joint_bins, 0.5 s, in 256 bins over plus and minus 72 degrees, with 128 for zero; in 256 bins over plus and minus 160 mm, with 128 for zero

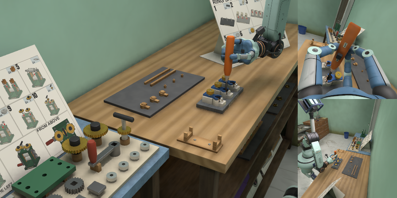R joints 29 39 126 82 102 -79, 376 42 164, 34 94 11, 94 -33 -8, 12, tips 0 -30 146, 6 3 143, -3 3 144. Torso joints 225. Base. Camera -14 1125 584, 48 -75 -46, -85 -53 -2

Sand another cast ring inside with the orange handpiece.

128 129 128 129 129 126 48 128 128 128 128 128 128 128 128 128 128 128 128 128
